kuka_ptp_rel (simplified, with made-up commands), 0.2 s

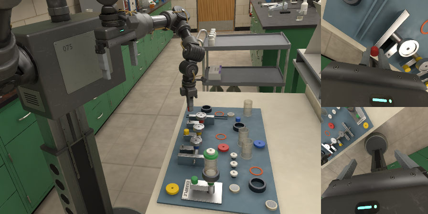R joints 136 9 -86 124 -69 42 -145, 315 -33 496, 0 0 -100, 0 -100 0, 110. L joints 71 87 -110 128 -58 -23 -11, 249 485 99, 0 0 -100, 71 -71 0, 22. Torso joints 845. Camera 826 -561 738, -52 72 -46, 83 55 -9

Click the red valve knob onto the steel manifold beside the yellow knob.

R: PTP_REL {A1 -0.01, A2 -0.06, A3 -0.06, A4 -0.11, A5 -0.02, A6 -0.01, A7 -0.09}
L: PTP_REL {A1 0.36, A2 -6.06, A3 1.39, A4 2.32, A5 -3.86, A6 -1.49, A7 9.16}
L: GRIP(12.0)
